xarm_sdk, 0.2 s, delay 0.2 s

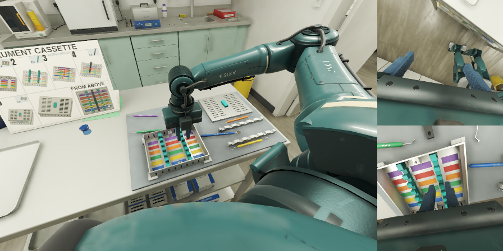R 380 -227 65, 1 0 -100, -31 -95 0, 22. L 288 404 329, 0 0 -100, 0 -100 0, 110. Base. Head -35 46. Camera 95 -47 463, 57 -40 -72, -58 -81 0
right.set_servo_cartesian([379.7, -226.5, 65.4, -180.0, -0.3, -18.2])
right.set_gripper_position(170)
left.set_servo_cartesian([288.2, 404.3, 328.9, -180.0, -0.1, 0.0])
left.set_gripper_position(850)
base.move(0.0, 0.0, 0.0)
head.move(-35.5, 45.9)

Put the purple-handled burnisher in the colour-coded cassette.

right.set_servo_cartesian([426.3, -214.0, 87.7, -180.4, -0.3, -38.6])
right.set_gripper_position(201)
left.set_servo_cartesian([288.5, 404.3, 328.8, -180.0, -0.1, 0.0])
base.move(-0.1, -0.1, 0.0)
head.move(-35.4, 45.9)
